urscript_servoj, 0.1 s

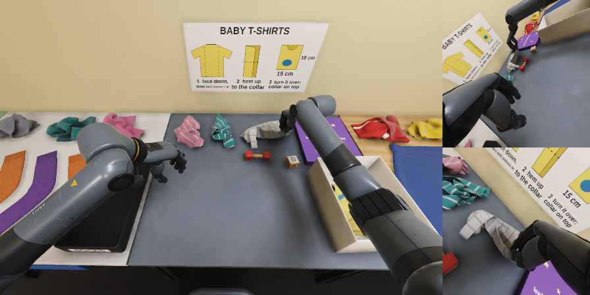R joints 39 29 -19 65 38 -60 0, 729 -277 90, -1 0 -100, 97 26 -1, 0, tips 16 45 121, 24 57 124, 6 58 123, -13 53 121. L joints 5 51 -19 142 48 -76 12, 439 145 192, 0 -1 -100, -74 67 0, 36, tips 16 -20 124, 26 -72 125, 6 -73 125, -15 -73 121. Torso joints 687. Base. Head 0 49. Camera 128 0 659, 66 0 -75, 0 -100 0
servoj([0.6761, 0.4987, -0.3287, 1.1418, 0.6607, -1.0387, -0.0078]) # right
rq_move(255) # right
set_thumb([0.016, 0.045, 0.121]) # right
set_index([0.024, 0.057, 0.124]) # right
set_middle([0.006, 0.058, 0.123]) # right
set_ring([-0.013, 0.053, 0.121]) # right
servoj([0.0825, 0.8892, -0.3352, 2.4804, 0.8359, -1.3276, 0.2115]) # left
rq_move(160) # left
set_thumb([0.016, -0.020, 0.124]) # left
set_index([0.026, -0.072, 0.125]) # left
set_middle([0.006, -0.073, 0.125]) # left
set_ring([-0.015, -0.073, 0.121]) # left
set_torso([0.687])
set_base([0.000, 0.000, 0.0000])
set_head([0.0016, 0.8495])

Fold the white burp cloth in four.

servoj([0.6704, 0.5008, -0.3264, 1.1634, 0.6534, -1.0433, 0.0019]) # right
set_thumb([0.020, 0.068, 0.109]) # right
set_index([0.023, 0.040, 0.117]) # right
set_middle([0.006, 0.051, 0.120]) # right
set_ring([-0.013, 0.054, 0.121]) # right
servoj([0.0816, 0.8894, -0.3349, 2.4810, 0.8356, -1.3273, 0.2115]) # left
set_middle([0.006, -0.072, 0.125]) # left
set_base([0.000, 0.000, -0.0003])
set_head([0.0004, 0.8499])
